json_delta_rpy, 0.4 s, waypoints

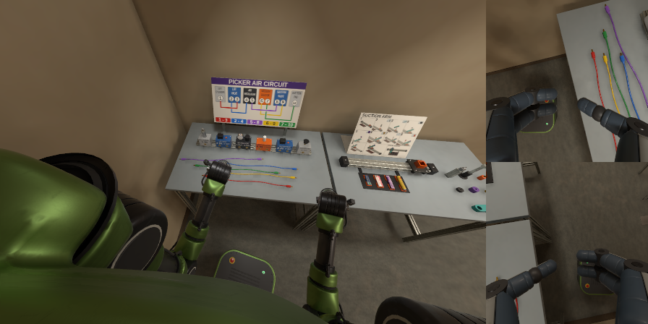R 429 -275 257, -2 -40 -92, -99 -12 7, 26, tips 0 -22 129, 12 21 131, -12 21 131. L 427 277 257, -2 39 -92, 99 -11 -7, 26, tips 0 22 130, 12 -21 131, -12 -21 131. Base. Head 18 56. Camera 101 22 980, 54 17 -83, 31 -95 0

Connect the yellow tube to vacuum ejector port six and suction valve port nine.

{"right": {"position": {"x": -3.5, "y": -0.7, "z": 1.2}, "rotation": {"roll": -0.1, "pitch": 0.0, "yaw": 0.1}, "grip": 0.21, "thumb": {"thumb_x": 0.0, "thumb_y": -0.5, "thumb_z": -0.1}, "index": {"index_x": 0.0, "index_y": 0.9, "index_z": -0.4}, "middle": {"middle_x": 0.0, "middle_y": 0.9, "middle_z": -0.4}}, "left": {"position": {"x": -3.5, "y": -0.8, "z": 1.5}, "thumb": {"thumb_x": 0.0, "thumb_y": 0.2, "thumb_z": 0.1}, "index": {"index_x": 0.0, "index_y": -0.3, "index_z": 0.1}, "middle": {"middle_x": 0.0, "middle_y": -0.3, "middle_z": 0.1}}, "base": {"forward": 37.3, "left": 5.6, "turn_left": 1.8}}
